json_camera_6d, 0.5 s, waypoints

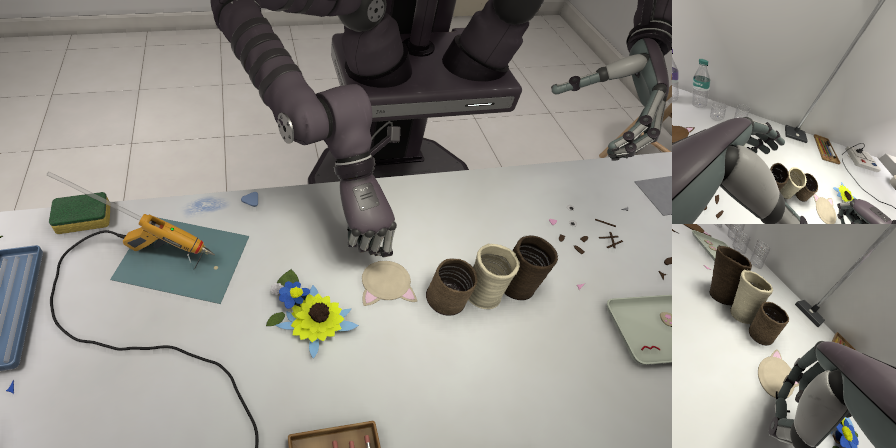R 61 40 864, -5 63 77, 44 71 -56, 0, tips 17 32 121, 18 46 122, 7 37 67, -9 35 60, -22 34 54. L 383 -166 739, -82 54 16, -41 -76 50, 114, tips 15 24 137, 21 -109 141, 4 -109 141, -13 -110 136, -28 -111 118. Camera 722, 5 -64 -77
{"right": {"position": [0.061, 0.040, 0.864], "rotation": [0.899, -0.311, 0.309, 0.436, 0.708, -0.556], "gripper": 0.000, "thumb": [0.017, 0.032, 0.121], "index": [0.018, 0.046, 0.122], "middle": [0.007, 0.037, 0.067], "ring": [-0.009, 0.035, 0.060], "little": [-0.022, 0.034, 0.054]}, "left": {"position": [0.383, -0.166, 0.739], "rotation": [-0.393, -0.348, -0.851, -0.407, -0.764, 0.500], "gripper": 0.114, "thumb": [0.015, 0.024, 0.137], "index": [0.021, -0.109, 0.141], "middle": [0.004, -0.109, 0.141], "ring": [-0.013, -0.110, 0.136], "little": [-0.028, -0.111, 0.118]}}

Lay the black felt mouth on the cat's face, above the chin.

{"right": {"position": [0.092, 0.079, 0.867], "rotation": [0.898, -0.309, 0.313, 0.438, 0.704, -0.559], "gripper": 0.000, "thumb": [0.016, 0.036, 0.119], "index": [0.019, 0.042, 0.120], "middle": [0.007, 0.037, 0.067], "ring": [-0.009, 0.035, 0.060], "little": [-0.022, 0.034, 0.054]}, "left": {"position": [0.383, -0.166, 0.739], "rotation": [-0.393, -0.349, -0.851, -0.408, -0.763, 0.501], "gripper": 0.114, "thumb": [0.015, 0.024, 0.137], "index": [0.021, -0.109, 0.141], "middle": [0.004, -0.109, 0.141], "ring": [-0.013, -0.110, 0.136], "little": [-0.028, -0.111, 0.118]}}
